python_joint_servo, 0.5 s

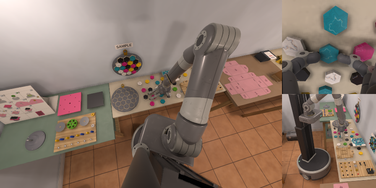R joints -5 45 10 125 -31 15 -86, 456 113 11, -1 2 -100, -52 86 3, 37, tips 0 -31 159, 30 123 159, 0 29 161, -30 123 159. Torso joints 830. Base. Head 19 64. Camera -2 176 878, 41 14 -90, 32 -95 0
arm.servo_j([-0.093, 0.782, 0.179, 2.176, -0.537, 0.256, -1.495])
arm.gripper.move(0.037)
arm.move_thumb(0.000, -0.031, 0.159)
arm.move_index(0.030, 0.123, 0.159)
arm.move_middle(0.000, 0.029, 0.161)
arm.move_ring(-0.030, 0.123, 0.159)
torso.move(0.830)
base.move(0.000, 0.000, 0.000)
head.move(0.327, 1.121)

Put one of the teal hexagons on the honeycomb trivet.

arm.servo_j([-0.087, 0.771, 0.187, 2.180, -0.538, 0.267, -1.500])
arm.gripper.move(0.033)
arm.move_thumb(0.000, -0.030, 0.157)
arm.move_index(0.030, 0.118, 0.163)
arm.move_middle(0.000, 0.026, 0.159)
arm.move_ring(-0.030, 0.118, 0.163)
head.move(0.325, 1.120)
